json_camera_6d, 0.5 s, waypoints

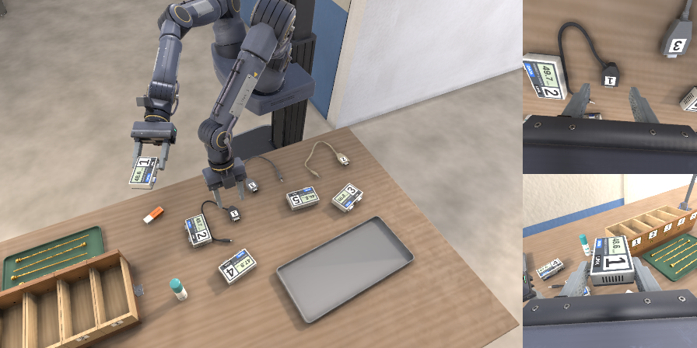R -303 -24 868, -5 94 -34, -100 -3 7, 61. L -91 74 949, 11 78 62, 91 -33 25, 57. Camera 1665, 0 -61 -79
{"right": {"position": [-0.303, -0.024, 0.868], "rotation": [-0.055, -0.343, -0.938, -0.997, -0.027, 0.069], "gripper": 0.061}, "left": {"position": [-0.091, 0.074, 0.949], "rotation": [-0.399, -0.532, 0.747, 0.910, -0.330, 0.251], "gripper": 0.057}}

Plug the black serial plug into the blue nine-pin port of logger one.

{"right": {"position": [-0.302, -0.024, 0.868], "rotation": [-0.056, -0.344, -0.937, -0.997, -0.027, 0.069], "gripper": 0.051}, "left": {"position": [-0.085, 0.114, 0.988], "rotation": [-0.394, -0.538, 0.746, 0.914, -0.320, 0.252], "gripper": 0.057}}
